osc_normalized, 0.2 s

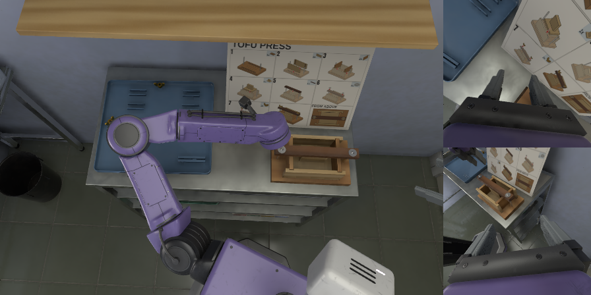R 506 -238 208, 22 73 -64, 96 -29 0, 94. L 472 244 121, 34 31 -89, 80 -59 10, 54. Base. Camera 64 145 1048, 31 16 -94, 44 -90 -1

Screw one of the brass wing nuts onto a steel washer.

[0.000, 0.000, 0.000, 0.000, 0.000, 0.000, -1.00, -0.017, 0.133, -0.020, -0.026, 0.023, 0.231, -0.14, 0.000, 0.000, 0.000]
